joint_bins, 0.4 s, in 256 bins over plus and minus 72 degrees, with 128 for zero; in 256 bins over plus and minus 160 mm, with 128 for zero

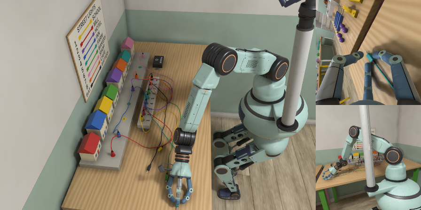R joints -43 51 97 115 35 24, 339 568 780, 2 82 -58, -1 -58 -82, 27, tips 0 -22 147, 18 9 146, -19 10 146. Torso joints 211. Base. Camera 331 1077 1790, 11 -71 -69, -99 -13 -2

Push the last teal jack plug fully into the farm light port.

128 128 128 128 128 128 29 128 133 127 124 126 128 132 126 128 128 128 128 128
